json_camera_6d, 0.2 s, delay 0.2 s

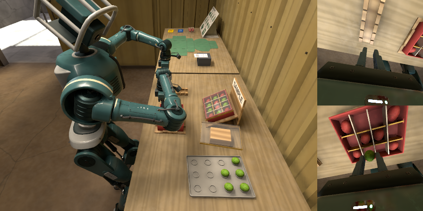R 29 6 1043, 4 79 61, -9 61 -79, 32. L 47 -195 1216, 3 79 62, -9 62 -78, 20. Base. Camera 746, -4 -78 -62
{"right": {"position": [0.029, 0.006, 1.043], "rotation": [0.995, 0.030, -0.097, -0.095, 0.609, -0.788], "gripper": 0.032}, "left": {"position": [0.047, -0.195, 1.216], "rotation": [0.996, 0.027, -0.089, -0.086, 0.617, -0.783], "gripper": 0.020}, "base": [0.000, 0.000, 0.000]}

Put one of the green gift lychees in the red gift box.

{"right": {"position": [0.027, 0.027, 1.065], "rotation": [0.995, 0.030, -0.096, -0.094, 0.613, -0.785], "gripper": 0.029}, "left": {"position": [0.048, -0.195, 1.216], "rotation": [0.996, 0.027, -0.089, -0.086, 0.617, -0.783], "gripper": 0.020}, "base": [0.000, 0.000, 0.000]}
